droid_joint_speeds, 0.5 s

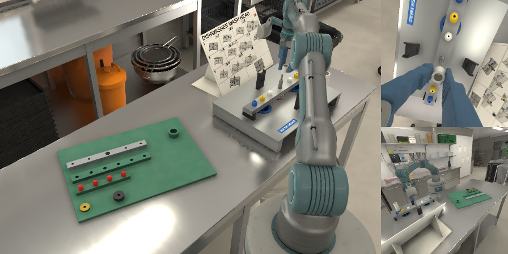R joints 30 59 42 1 80 40, 680 -372 203, 1 1 -100, 94 33 1, 25. Torso joints 278. Base. Camera -420 552 1041, 70 -32 -64, -42 -91 1

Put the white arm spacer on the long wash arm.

[-0.02, -0.07, 0.23, 0.00, -0.15, 0.02, 1.00, 0.000, 0.000, 0.000, 0.000]
